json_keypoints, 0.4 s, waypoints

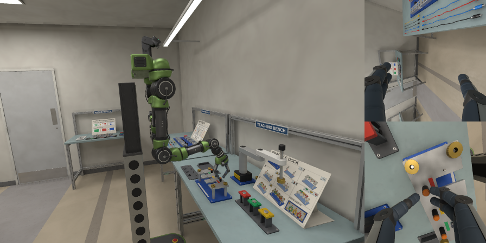R 439 -189 943, -7 3 -100, -96 26 7, 19, tips 0 -19 145, 12 17 147, -12 17 147. L 94 631 1134, 3 82 -58, -2 -58 -82, 126, tips 0 75 145, 12 -74 147, -12 -74 147. Base. Camera -92 -1285 1522, 25 96 -16, 96 -26 -6
{"right": {"points": [447.8, -192.2, 1062.8, 458.2, -193.7, 941.7, 420.7, -183.7, 944.6], "thumb": [0.0, -19.3, 144.7], "index": [11.5, 16.8, 146.5], "middle": [-11.5, 16.6, 146.7]}, "left": {"points": [90.3, 533.0, 1203.2, 91.9, 588.7, 1074.3, 95.3, 673.1, 1193.4], "thumb": [0.0, 75.2, 145.4], "index": [11.5, -74.1, 146.5], "middle": [-11.5, -74.1, 146.5]}, "base": [0.0, 0.0, 0.000]}

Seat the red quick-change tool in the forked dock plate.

{"right": {"points": [449.6, -121.0, 1102.7, 486.9, -131.3, 982.6, 411.8, -111.2, 982.7], "thumb": [0.0, -38.2, 145.8], "index": [11.5, 37.5, 146.4], "middle": [-11.5, 37.1, 146.8]}, "left": {"points": [90.2, 533.5, 1203.0, 91.8, 589.1, 1074.0, 95.2, 673.5, 1193.1]}, "base": [0.0, -0.1, 0.000]}
